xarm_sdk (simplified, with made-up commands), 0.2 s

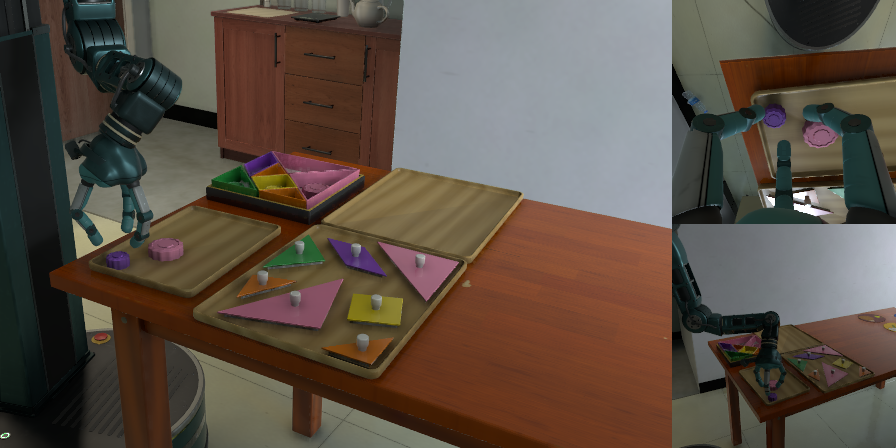R 280 -274 54, 0 0 -100, 75 66 0, 52, tips 0 -35 152, 30 17 153, -29 17 152. Base. Camera 828 -1194 530, -19 90 -40, 97 23 4
arm.set_servo_cartesian([280.3, -274.0, 54.1, -179.9, 0.0, 131.2])
arm.set_gripper_position(299)
arm.move_thumb(0.0, -34.6, 152.5)
arm.move_index(29.7, 17.2, 152.6)
arm.move_middle(-29.5, 17.0, 152.5)
base.move(0.0, 0.0, 0.0)

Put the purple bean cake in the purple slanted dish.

arm.set_servo_cartesian([280.1, -274.4, 53.0, -179.9, 0.0, 131.2])
arm.set_gripper_position(303)
arm.move_thumb(0.0, -34.8, 152.8)
arm.move_index(29.9, 17.7, 152.6)
arm.move_middle(-29.6, 17.5, 152.6)
